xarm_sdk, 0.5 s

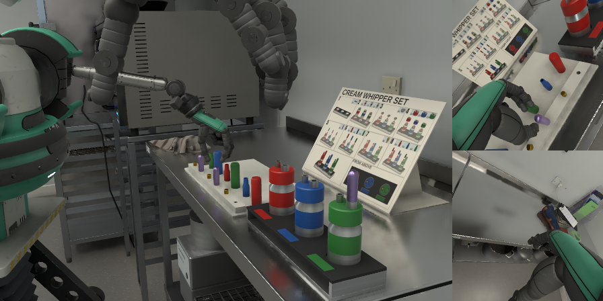R 340 -403 397, -1 0 -100, 98 -19 -1, 96, tips 15 -12 123, 21 106 124, 4 106 125, -13 107 122, -28 104 102. L 377 489 107, 0 0 -100, -99 14 0, 27, tips 15 -26 125, 24 -67 126, 6 -68 125, -10 -41 66, -22 -39 59. Base. Camera 351 -692 426, 5 97 -25, 100 -6 -3
right.set_servo_cartesian([339.6, -403.4, 397.4, -179.6, 0.2, 79.0])
right.set_gripper_position(850)
right.move_thumb(15.0, -12.0, 123.1)
right.move_index(21.1, 105.6, 124.2)
right.move_middle(4.0, 106.3, 125.3)
right.move_ring(-12.5, 106.7, 121.6)
right.move_little(-28.1, 104.4, 102.2)
left.set_servo_cartesian([376.9, 489.1, 106.6, 179.8, 0.2, -98.3])
left.set_gripper_position(239)
left.move_thumb(14.8, -25.6, 124.8)
left.move_index(23.9, -67.4, 125.6)
left.move_middle(6.5, -67.9, 125.3)
left.move_ring(-9.8, -40.6, 65.9)
left.move_little(-21.6, -39.3, 59.2)
base.move(0.0, 0.0, 0.0)

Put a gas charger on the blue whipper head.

right.set_servo_cartesian([339.2, -403.4, 397.5, -179.6, 0.2, 79.0])
left.set_servo_cartesian([377.2, 487.9, 78.0, 180.1, -0.2, -98.8])
left.set_gripper_position(243)
left.move_thumb(15.0, -25.8, 124.8)
left.move_index(23.9, -66.6, 125.6)
left.move_middle(6.5, -68.3, 125.2)
left.move_ring(-9.9, -40.6, 66.1)
left.move_little(-21.4, -39.4, 58.9)
